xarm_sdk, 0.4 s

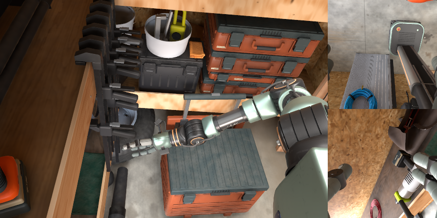R 437 -454 990, 92 12 -37, -30 -38 -88, 80, tips 0 -49 146, 12 48 147, -12 48 147. L 314 325 1334, 0 0 -100, 0 -100 0, 126, tips 0 75 145, 12 -74 147, -12 -74 147. Camera 389 95 1901, -6 -63 -77, -100 -1 8
right.set_servo_cartesian([436.9, -454.4, 990.3, -112.9, -18.1, -75.3])
right.set_gripper_position(537)
right.move_thumb(0.0, -49.2, 145.9)
right.move_index(11.5, 47.6, 146.8)
right.move_middle(-11.5, 47.6, 146.8)
left.set_servo_cartesian([314.2, 325.3, 1333.8, -180.0, 0.1, 0.0])
left.set_gripper_position(850)
left.move_thumb(0.0, 75.2, 145.4)
left.move_index(11.5, -74.1, 146.5)
left.move_middle(-11.5, -74.1, 146.5)

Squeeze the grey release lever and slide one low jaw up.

right.set_servo_cartesian([397.3, -512.3, 960.7, -102.6, -13.5, -92.3])
right.move_thumb(0.0, -48.8, 145.9)
right.move_index(11.5, 47.5, 146.8)
right.move_middle(-11.5, 47.5, 146.8)
left.set_servo_cartesian([313.4, 325.7, 1333.8, -180.0, 0.0, 0.0])
